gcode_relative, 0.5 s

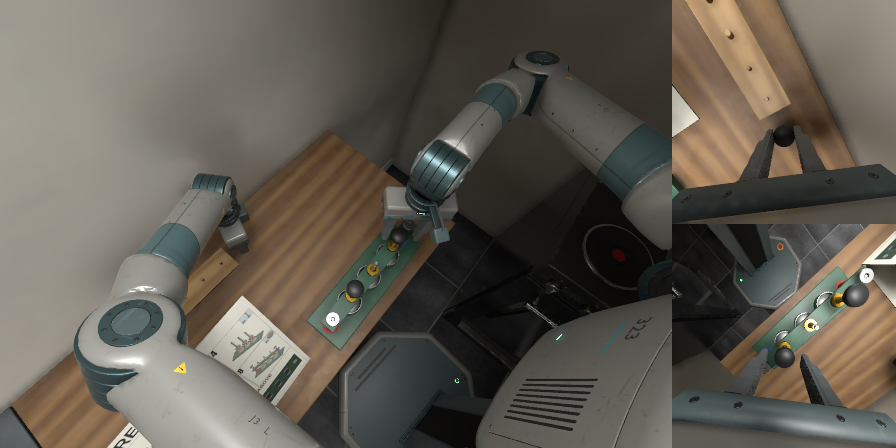R 414 -128 188, 0 0 -100, 71 71 0, 60. L 705 129 37, 0 0 -100, 96 -26 0, 36. Base. Camera 333 211 876, 26 -33 -91, -70 -72 6

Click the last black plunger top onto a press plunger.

T1 G91 G1 X23.4 Y-93.1 Z25.6 A0.1 B0.0 C0.0 S103.8
T2 G91 G1 X-85.9 Y-49.9 Z59.5 A-0.1 B-0.3 C-2.9 S0.4
